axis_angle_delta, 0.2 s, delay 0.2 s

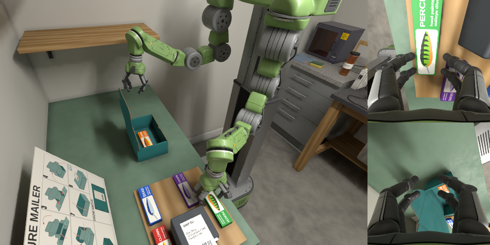R 522 -213 1026, 14 0 -99, -86 50 -12, 40, tips 18 -28 147, 18 28 147, -18 28 146, -18 -28 146. L 419 385 856, 0 0 -100, 100 0 0, 55, tips 19 36 146, 18 -36 146, -18 -36 146, -18 36 146. Base. Camera 715 693 1550, -37 -68 -64, -89 44 4

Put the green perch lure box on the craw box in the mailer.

right position: 0.0 0.0 0.0; gripper: 4.0; index: 0.0 0.0 -0.1; middle: 0.0 0.0 0.0; ring: 0.0 0.0 0.0
left position: 0.0 0.0 -0.9; rotation: 0.67 -0.74 -0.03 0.2; gripper: 4.2; thumb: 0.0 -0.7 -0.1; index: 0.0 0.9 -0.1; middle: 0.0 0.9 -0.1; ring: 0.0 -1.0 -0.1
base: 0.0 0.0 0.0
